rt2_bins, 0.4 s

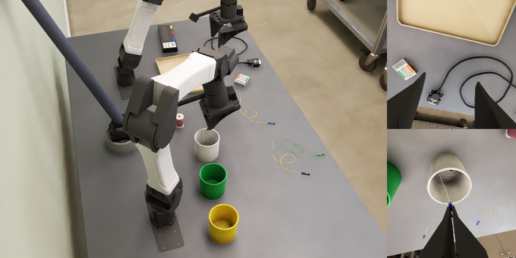R 246 -119 123, 26 6 -96, 1 100 6, 4. L 398 293 124, 3 -2 -100, -1 100 -2, 75. Camera -31 -917 977, 19 67 -72, 96 -27 0

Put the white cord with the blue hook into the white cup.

0 119 127 76 115 140 128 255 128 128 128 128 128 128 0
